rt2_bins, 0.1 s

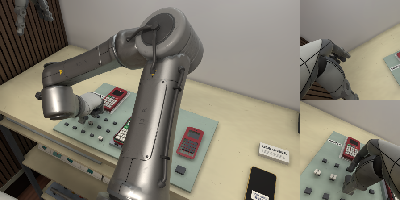R 524 81 44, 16 18 -97, 96 -26 11, 0, tips 18 39 122, 19 63 124, 7 47 80, -10 44 71. L 595 263 323, 0 0 -100, -100 0 0, 104, tips 9 10 133, 25 -112 135, 7 -113 135, -11 -113 131. Camera 25 -299 628, 73 23 -65, 32 -95 2

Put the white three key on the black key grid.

0 128 135 126 128 128 128 255 128 128 128 128 128 128 128 128 128 128 128 128 128 128 128 128 128 128 0 128 128 128 128 128 128 128 128 128 128 128 128
